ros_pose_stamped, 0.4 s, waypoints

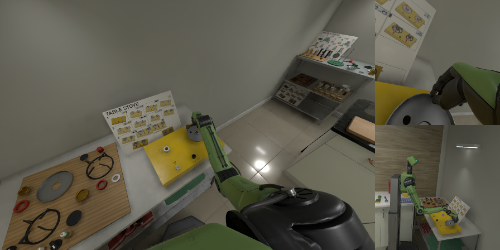R 659 -250 959, 25 -5 -97, 95 -18 25, 0, tips 15 42 123, 25 53 125, 6 53 124, -10 38 58. Base. Head -18 48. Camera 125 -25 1581, 64 -21 -74, -31 -95 0
pose: {position: {x: 0.6590, y: -0.2502, z: 0.9585}, orientation: {x: 0.765, y: 0.632, z: 0.081, w: 0.097}}
gripper: {position: 0.0000}
thumb: {thumb_x: 0.0148, thumb_y: 0.0422, thumb_z: 0.1234}
index: {index_x: 0.0245, index_y: 0.0525, index_z: 0.1250}
middle: {middle_x: 0.0065, middle_y: 0.0535, middle_z: 0.1244}
ring: {ring_x: -0.0096, ring_y: 0.0378, ring_z: 0.0582}
base: {forward: 0.0000, left: 0.0000, turn_left: 0.000}
head: {pan: -0.315, tilt: 0.838}

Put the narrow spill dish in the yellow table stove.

pose: {position: {x: 0.6618, y: -0.2518, z: 0.9488}, orientation: {x: 0.775, y: 0.626, z: 0.054, w: 0.065}}
thumb: {thumb_x: 0.0201, thumb_y: 0.0754, thumb_z: 0.1054}
index: {index_x: 0.0190, index_y: 0.0346, index_z: 0.1161}
middle: {middle_x: 0.0044, middle_y: 0.0376, middle_z: 0.1149}
